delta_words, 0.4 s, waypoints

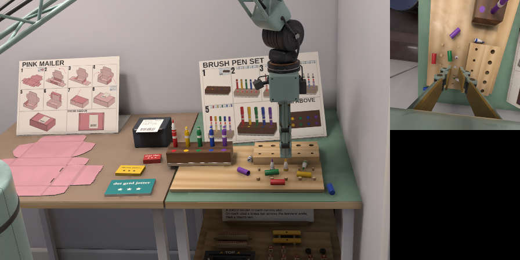R 212 651 1405, 0 100 0, 16 0 99, 24. Base. Camera 1519, -3 38 93, 100 9 0

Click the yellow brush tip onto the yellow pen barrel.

R left 1 down 50 away 1 B500500500
